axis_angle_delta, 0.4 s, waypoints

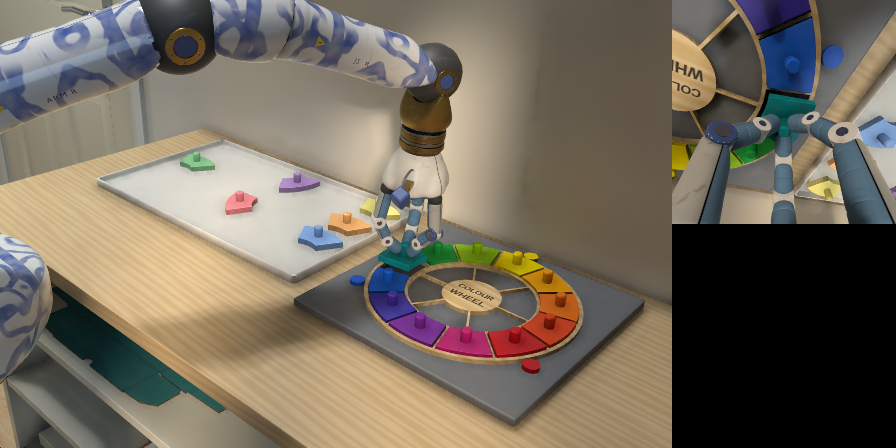R 620 -279 54, 0 8 -100, 11 99 8, 9, tips 0 -13 145, 11 6 145, -11 6 146. Base. Camera -145 -821 543, 67 59 -44, 67 -74 3

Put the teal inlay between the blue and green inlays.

position: -0.1 -0.2 -1.1; rotation: -0.92 -0.24 0.30 3.3; gripper: 0.0; thumb: 0.0 0.2 -0.1; index: -0.2 -0.1 -0.1; middle: 0.3 -0.2 -0.1
base: 0.0 0.0 0.0
